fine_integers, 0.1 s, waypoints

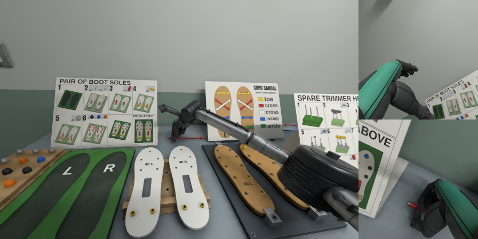R 739 -62 3, 1 24 -97, 100 -5 -1, 4, tips 17 33 105, 18 61 106, 6 43 73, -10 40 65, -21 39 59. L 474 236 454, 76 1 -66, -66 0 -76, 96, tips 15 12 123, 21 -106 124, 4 -106 125, -13 -107 122, -28 -104 102. Base. Head -8 6. Camera 237 -13 326, 91 -14 -40, -13 -99 4
73852,-6203,251,-21490,-20368,-2534,396,1745,3305,10482,1817,6101,10623,610,4302,7301,-987,4012,6505,-2120,3898,5915,47433,23575,45362,-17178,17059,-7779,9600,1511,1203,12308,2106,-10567,12423,399,-10622,12529,-1251,-10688,12155,-2811,-10441,10219,0,0,0,-1407,983

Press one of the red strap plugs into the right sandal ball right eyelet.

73831,-6284,-51,-21453,-20426,-2557,679,1727,3121,10598,1835,6262,10740,624,4311,7452,-934,4016,6578,-2055,3902,5907,47458,23616,45354,-17180,17073,-7803,9600,1511,1203,12308,2106,-10567,12423,399,-10622,12529,-1252,-10688,12155,-2811,-10441,10219,-63,-54,-3,-1396,987
